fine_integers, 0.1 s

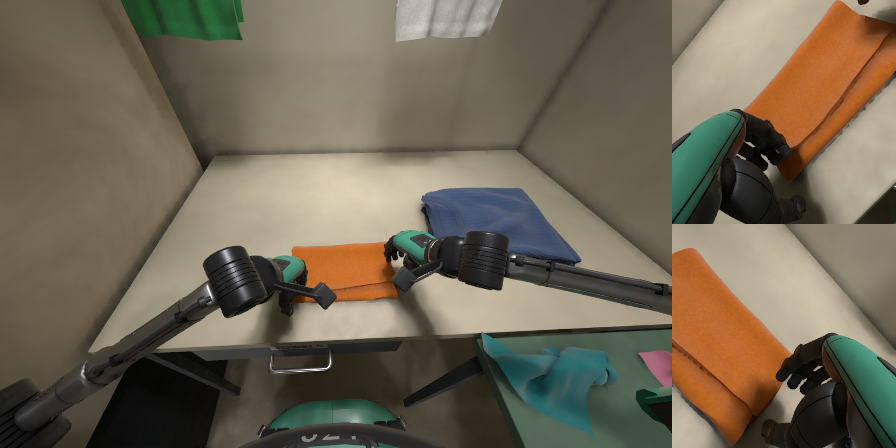R 390 -158 916, 8 2 -100, 95 29 8, 41, tips 15 19 125, 21 75 126, 4 75 125, -13 76 122, -27 77 109. L 334 69 906, -11 2 -99, -96 25 11, 41, tips 14 -19 125, 21 -75 125, 4 -75 125, -13 -75 122, -28 -78 109. Base. Head -3 41. Camera 118 -4 1345, 69 -4 -72, -5 -100 0
39005,-15848,91556,18416,24773,996,4120,1462,1875,12459,2112,7491,12550,396,7500,12532,-1262,7555,12172,-2734,7726,10934,33413,6860,90650,18783,-24285,-1286,4081,1440,-1916,12456,2101,-7494,12521,400,-7501,12543,-1282,-7520,12158,-2754,-7754,10923,0,0,0,-514,7222

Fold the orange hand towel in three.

39016,-15851,91925,18418,24778,997,4152,1478,1926,12457,2108,7453,12545,401,7457,12525,-1258,7517,12167,-2741,7713,10933,33638,7148,92020,18774,-24287,-1311,4090,1454,-1893,12457,2093,-7445,12518,404,-7446,12539,-1278,-7495,12154,-2762,-7715,10923,0,0,0,-513,7217
